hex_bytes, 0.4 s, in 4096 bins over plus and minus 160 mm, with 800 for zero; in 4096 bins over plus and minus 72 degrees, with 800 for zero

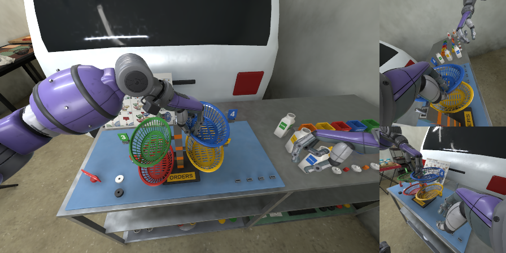R 302 332 208, -45 87 -22, -44 0 90, 17, tips 15 31 124, 24 63 125, 6 63 125, -10 40 66. L 8 308 304, 10 99 -5, -88 7 -47, 1, tips 15 -37 124, 24 -53 125, 7 -53 124, -10 -43 56. Base. Head -6 44. Camera 1388, 0 69 72, 100 0 0

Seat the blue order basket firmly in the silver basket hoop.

800800800800800800D3E800800800800800800800800800800800800800800800800800800E887FF8337FA8027B38018017B87FF800800800800800800800800
